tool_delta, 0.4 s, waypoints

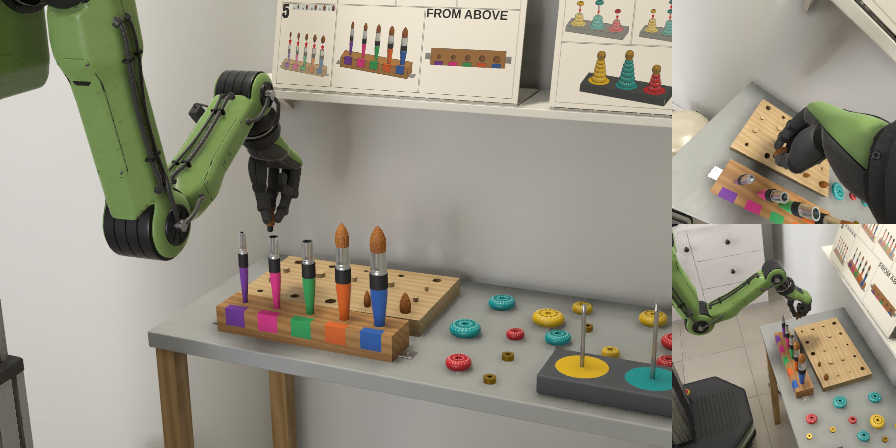R -120 531 1664, -6 99 -12, 46 13 88, 4, tips 15 38 124, 25 58 126, 6 57 125, -10 42 57. Base. Camera 707, -1 31 95, 100 3 0

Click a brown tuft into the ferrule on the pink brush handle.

R469453485501502519496t502518493i497489496m500492496r500501500 B500500500
